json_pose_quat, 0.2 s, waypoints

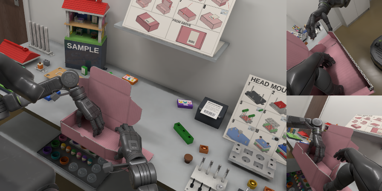R 478 -77 76, 36 58 -73, 65 41 64, 86, tips 16 -4 124, 21 96 125, 4 97 125, -13 98 121, -27 98 106. L 518 95 17, -2 -1 -100, 4 100 -1, 70, tips 15 -4 124, 21 -89 125, 4 -89 125, -12 -90 122, -27 -90 109. Base. Camera -128 -418 793, 75 33 -58, 48 -87 13
{"right": {"position": [0.478, -0.077, 0.076], "rotation": [0.038, 0.402, 0.838, 0.366], "gripper": 0.086, "thumb": [0.016, -0.004, 0.124], "index": [0.021, 0.096, 0.125], "middle": [0.004, 0.097, 0.125], "ring": [-0.013, 0.098, 0.121], "little": [-0.027, 0.098, 0.106]}, "left": {"position": [0.518, 0.095, 0.017], "rotation": [0.012, -0.021, -1.000, 0.005], "gripper": 0.070, "thumb": [0.015, -0.004, 0.124], "index": [0.021, -0.089, 0.125], "middle": [0.004, -0.089, 0.125], "ring": [-0.012, -0.090, 0.122], "little": [-0.027, -0.090, 0.109]}, "base": [0.000, 0.000, 0.000]}

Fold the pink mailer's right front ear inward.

{"right": {"position": [0.507, -0.065, 0.077], "rotation": [0.036, 0.431, 0.820, 0.375], "gripper": 0.085, "thumb": [0.015, -0.003, 0.124], "ring": [-0.012, 0.098, 0.121]}, "left": {"position": [0.517, 0.095, 0.011], "rotation": [0.017, -0.021, -1.000, -0.003], "gripper": 0.073, "thumb": [0.014, -0.004, 0.124], "middle": [0.003, -0.095, 0.126], "little": [-0.027, -0.092, 0.109]}}
